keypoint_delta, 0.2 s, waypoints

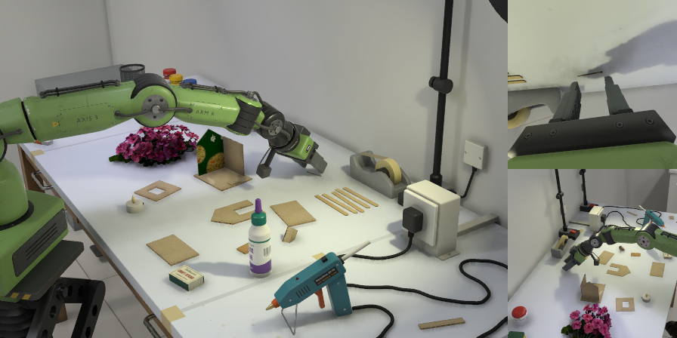R 113 657 1503, 49 70 53, -73 0 68, 42. Camera 686, -2 41 91, 100 4 0

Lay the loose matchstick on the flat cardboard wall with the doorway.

R503508504509498493495498507
